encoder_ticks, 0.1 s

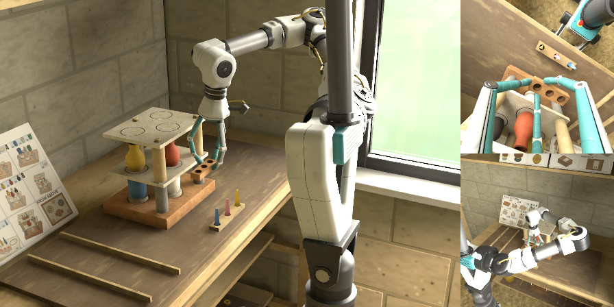R joints 129 57 -118 122 -80 79 150, 435 -194 161, 12 0 -99, 1 100 0, 29, tips 0 -20 198, 19 11 199, -19 11 199. Torso joints 290. Base. Camera -350 1142 887, 43 -80 -41, -88 -47 -2
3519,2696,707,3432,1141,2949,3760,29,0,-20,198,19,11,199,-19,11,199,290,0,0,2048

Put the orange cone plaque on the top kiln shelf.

3580,2682,754,3375,1226,3031,3718,14,0,-9,196,0,2,193,-1,2,193,290,0,0,2048
